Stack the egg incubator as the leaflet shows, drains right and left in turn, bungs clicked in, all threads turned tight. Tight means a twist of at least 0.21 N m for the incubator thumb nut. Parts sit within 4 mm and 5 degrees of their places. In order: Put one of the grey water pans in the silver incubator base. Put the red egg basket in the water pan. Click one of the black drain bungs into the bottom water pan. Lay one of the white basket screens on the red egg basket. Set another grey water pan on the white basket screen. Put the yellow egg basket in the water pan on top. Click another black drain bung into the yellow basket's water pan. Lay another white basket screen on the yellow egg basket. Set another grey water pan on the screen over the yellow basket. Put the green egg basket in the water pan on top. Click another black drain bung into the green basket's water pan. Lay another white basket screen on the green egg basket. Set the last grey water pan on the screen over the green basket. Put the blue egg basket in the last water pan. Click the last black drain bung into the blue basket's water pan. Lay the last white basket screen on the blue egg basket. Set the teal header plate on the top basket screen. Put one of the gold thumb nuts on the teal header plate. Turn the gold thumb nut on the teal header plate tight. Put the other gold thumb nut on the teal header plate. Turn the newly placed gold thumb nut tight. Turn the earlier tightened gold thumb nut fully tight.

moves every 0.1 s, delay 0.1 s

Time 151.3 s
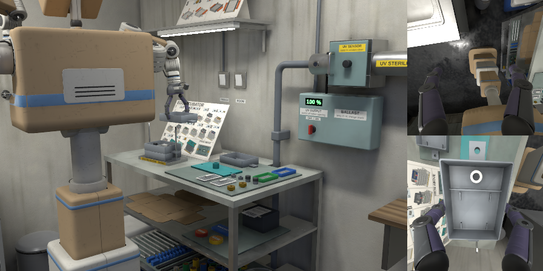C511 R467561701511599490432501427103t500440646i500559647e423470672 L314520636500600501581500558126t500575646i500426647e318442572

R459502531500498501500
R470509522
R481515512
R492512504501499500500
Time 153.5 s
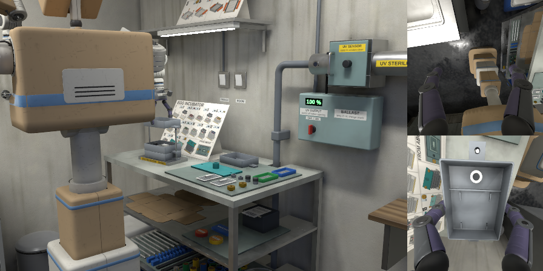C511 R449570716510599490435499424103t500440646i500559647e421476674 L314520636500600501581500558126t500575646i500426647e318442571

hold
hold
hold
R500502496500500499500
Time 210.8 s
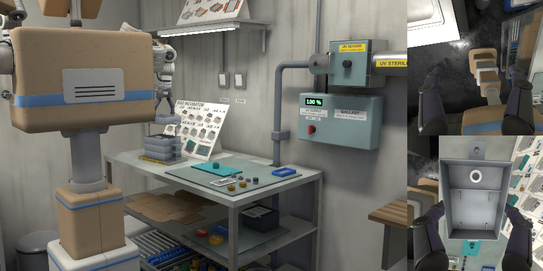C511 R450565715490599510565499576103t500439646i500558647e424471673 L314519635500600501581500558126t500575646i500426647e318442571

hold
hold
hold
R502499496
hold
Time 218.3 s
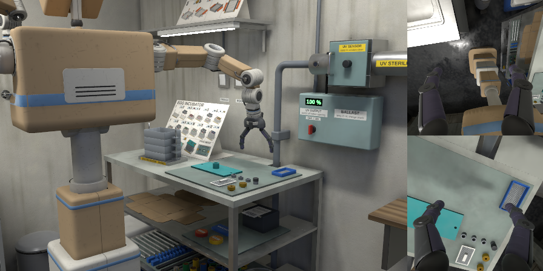C511 R561594654513597520582501442120t500432646i500568646e516498654 L314520636500600501581500558126t500575646i500426647e317442572

R550516477501518498500
R539519482501514498500
R527519489501509498500
R515513495501505499500
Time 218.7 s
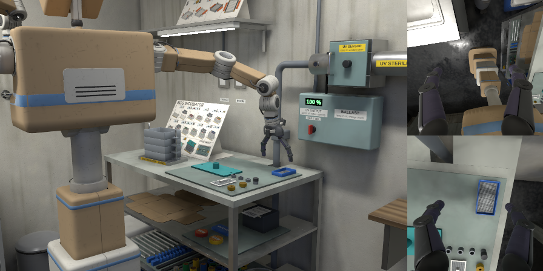C511 R579601645519597517567500425120t500432646i500568646e524506638 L314519635500600501581500558126t500575646i500426647e317442572

R506505499
hold
hold
Rt500506500i500491500
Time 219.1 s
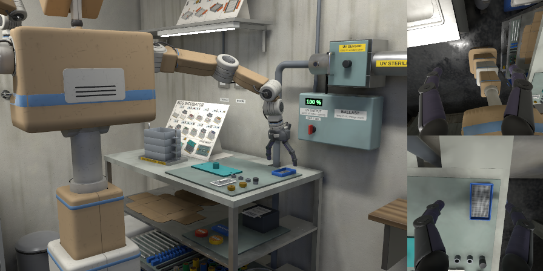C511 R581603645520597517564500424120t500432646i500568646e524507637 L314520636500600501581500558126t500575646i500426647e317442572

Rt500517503i500490500
R502501499t500528505
Rt500527503
Rt500519500
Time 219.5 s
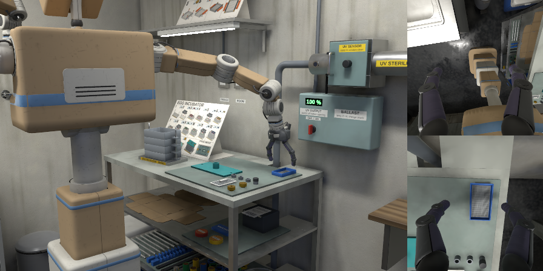C511 R581603645520597517565500424090t500452650i500559646e524507637 L314520636500600501581500558126t500575646i500426647e317442572

Rt500511498
Rt500508497
Rt500508497
hold
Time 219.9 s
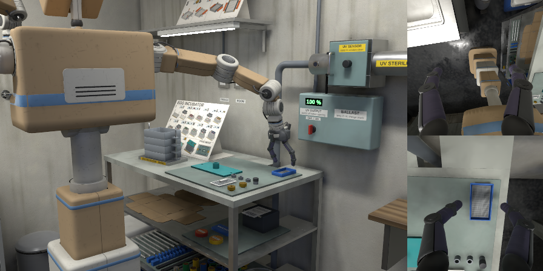C511 R581603645520597517565500424073t500469648i500558646e524507637 L314519636500600501581500558126t500575646i500426647e317442572

hold
R501510499
R501520499500499500500
R501523499
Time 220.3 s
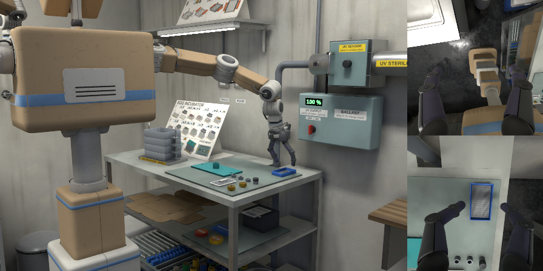C511 R581605645520597517565500424068t500473646i500558646e524510635 L314520636500600501581500558126t500575646i500426647e317442572

R502520499
R502512499500500499500
R502505499
hold
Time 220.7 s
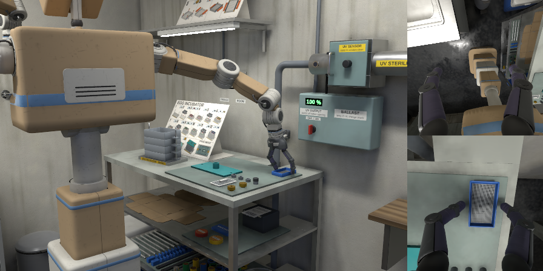C511 R581612645520596517565500424068t500473646i500558646e524513633 L314519635500600501581500558126t500575646i500426647e317442572

hold
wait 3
R503502500
hold
hold
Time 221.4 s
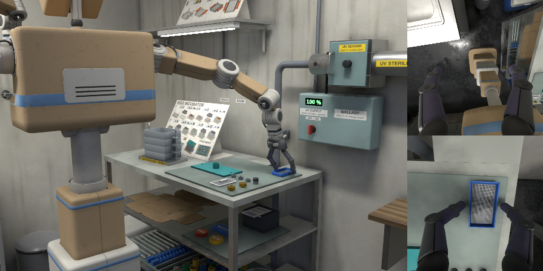C511 R581612645520596517565499424068t500473646i500558646e524513633 L314520636500600501581500558126t500575646i500426647e317442572

hold
Rt500506501i500486501
hold
Rt500506500
Rt500506499i500492499
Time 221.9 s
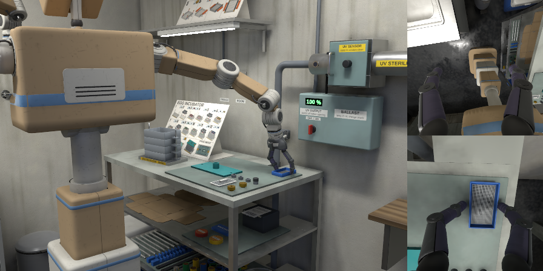C511 R581612645520596517565499424054t500478647i500548647e524513633 L314520636500600501581500558126t500575646i500426647e317442572

Rt500509498i500490499
Rt500509498i500488499
Rt500510497i500485499
Rt500511497
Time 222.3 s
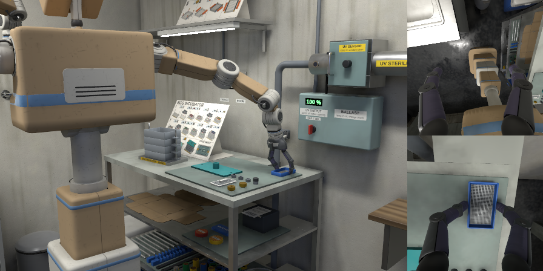C511 R581612645520596517565500424051t500480647i500548646e524513633 L314520636500600501581500558126t500575646i500426647e317442572

Rt500511496
Rt500512495
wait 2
R499492500500501500500
R495483501500502500500
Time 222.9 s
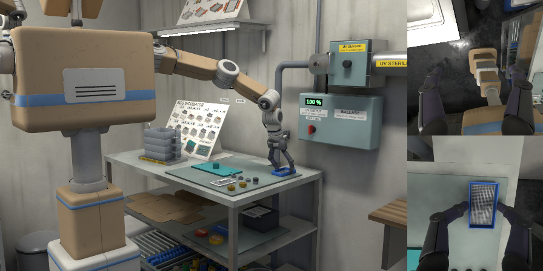C511 R581612645520596517565500424051t500481646i500549646e524512634 L314520636500600501581500558126t500575646i500426647e317442572

R487477505500504501500
R479476510500507501500
R472478513500509500500
R468481515500510500500
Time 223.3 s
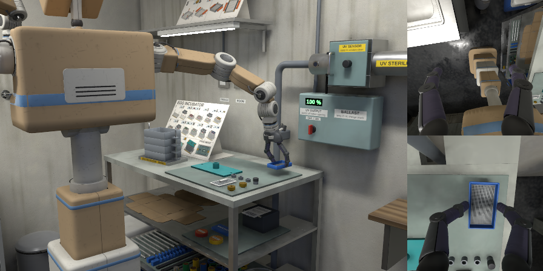C511 R574602649522596516559500419051t500481646i500549646e519501650 L314519636500600501581500558126t500575646i500426647e317442572

R470485512500510501500
R475489509500508501500
R487495504
R496498501
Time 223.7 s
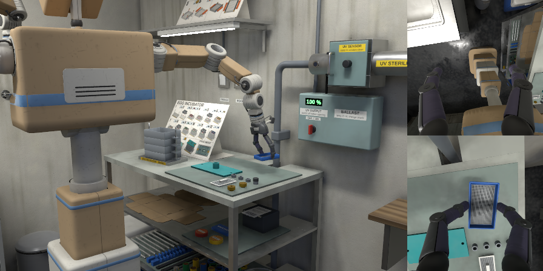C511 R562596654524596513549500413051t500481646i500549646e512494660 L314520636500600501581500558126t500575646i500426647e317442572

R500500498499501501500
hold
hold
R491495503501503500500
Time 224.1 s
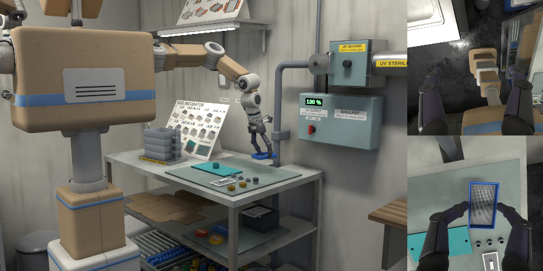C511 R562596654523597512548499412051t500481646i500549646e511494660 L314519636500600501581500558126t500575646i500426647e317442572

R480489509501507500500
R467483515500510500500
R459480519500513500500
R453477521500515501500
